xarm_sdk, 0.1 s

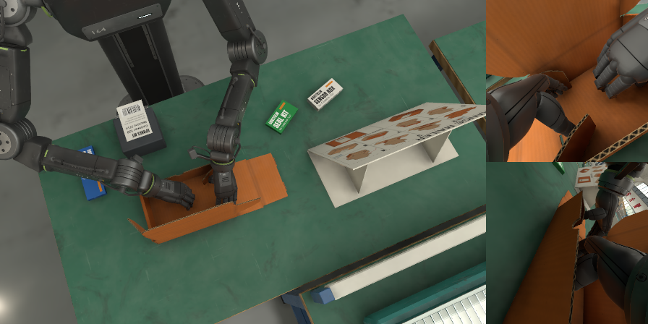R 510 -42 816, 26 -5 -96, 29 96 3, 32, tips 14 21 104, 18 66 105, 3 65 105, -10 66 102, -23 67 92. L 537 61 823, -3 -26 -97, -100 10 0, 79, tips 14 4 103, 18 -87 105, 3 -88 106, -11 -87 103, -23 -87 86. Base. Camera 801 36 1927, -28 12 -95, 38 93 0
right.set_servo_cartesian([510.3, -41.6, 815.8, 178.2, 15.6, 162.4])
right.set_gripper_position(341)
right.move_thumb(13.5, 20.8, 103.8)
right.move_index(18.2, 66.1, 105.1)
right.move_middle(3.4, 65.4, 105.4)
right.move_ring(-10.5, 66.4, 102.0)
right.move_little(-23.1, 67.4, 91.6)
left.set_servo_cartesian([537.1, 61.2, 822.7, 179.9, -15.1, -95.4])
left.set_gripper_position(833)
left.move_thumb(14.0, 4.2, 103.2)
left.move_index(18.0, -86.9, 105.0)
left.move_middle(3.3, -87.9, 105.6)
left.move_ring(-10.8, -87.5, 102.7)
left.move_little(-23.2, -86.5, 86.0)
base.move(0.0, 0.0, 0.0)

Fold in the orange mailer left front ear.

right.set_servo_cartesian([510.7, -46.0, 797.9, 179.0, 15.2, 162.6])
right.set_gripper_position(686)
right.move_thumb(13.5, -5.2, 103.8)
right.move_index(21.5, 80.6, 105.1)
right.move_middle(3.4, 65.5, 105.5)
right.move_ring(-10.5, 66.2, 102.0)
right.move_little(-23.0, 67.2, 91.6)
left.set_servo_cartesian([539.7, 77.0, 821.6, 179.8, -15.0, -95.4])
left.set_gripper_position(805)
left.move_thumb(13.9, 3.2, 104.2)
left.move_index(17.9, -86.8, 104.6)
left.move_middle(3.3, -86.1, 105.6)
left.move_ring(-10.8, -86.3, 101.7)
left.move_little(-23.2, -85.5, 86.9)
